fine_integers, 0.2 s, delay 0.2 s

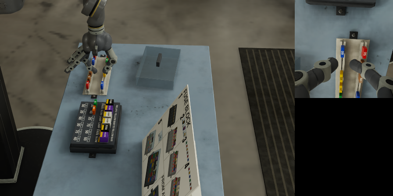R 438 -143 967, 0 -1 -100, -100 9 0, 20, tips 0 -23 176, 30 123 159, 0 21 178, -30 125 157. Camera 574 -1607 2027, 3 77 -64, 100 -4 0
43755,-14344,96679,21153,-23167,113,2022,0,-2278,17570,3034,12264,15889,0,2074,17780,-3034,12453,15697

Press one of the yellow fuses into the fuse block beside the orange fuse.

44693,-6495,94948,21177,-23169,65,2049,0,-2303,17565,3034,12564,15589,0,2102,17782,-3034,12415,15711
